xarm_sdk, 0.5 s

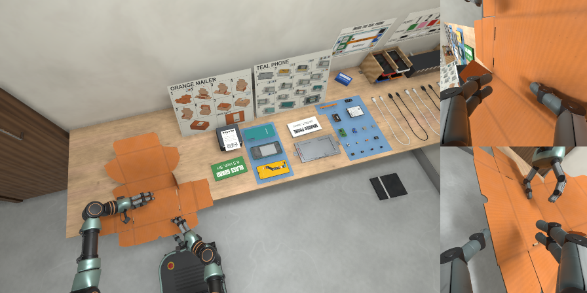R 321 -79 30, 65 60 -46, 70 -26 66, 74, tips 0 -47 146, 12 44 147, -12 44 147. L 478 32 42, 13 -73 -67, -12 66 -75, 61, tips 0 35 144, 12 -42 147, -12 -43 147. Base. Camera 221 -301 1094, 39 -7 -92, -24 -97 -3
right.set_servo_cartesian([320.6, -79.1, 30.1, 124.7, -36.5, 110.2])
right.set_gripper_position(497)
right.move_thumb(0.0, -46.7, 145.6)
right.move_index(11.5, 44.0, 146.7)
right.move_middle(-11.5, 44.1, 146.6)
left.set_servo_cartesian([477.7, 31.9, 42.0, -131.8, -0.3, -169.8])
left.set_gripper_position(411)
left.move_thumb(0.0, 35.3, 144.4)
left.move_index(11.5, -42.4, 146.6)
left.move_middle(-11.5, -43.2, 146.9)
base.move(0.0, 0.0, 0.0)

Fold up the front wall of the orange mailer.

right.set_servo_cartesian([349.4, -76.0, 68.3, 129.8, -36.7, 108.3])
right.set_gripper_position(411)
right.move_thumb(0.0, -44.1, 145.5)
right.move_middle(-11.5, 43.8, 146.6)
left.set_servo_cartesian([475.7, 30.1, 32.2, -131.8, -0.9, -169.7])
left.set_gripper_position(529)
left.move_thumb(0.0, 53.7, 145.8)
left.move_index(11.5, -42.8, 146.6)
left.move_middle(-11.5, -42.9, 146.9)
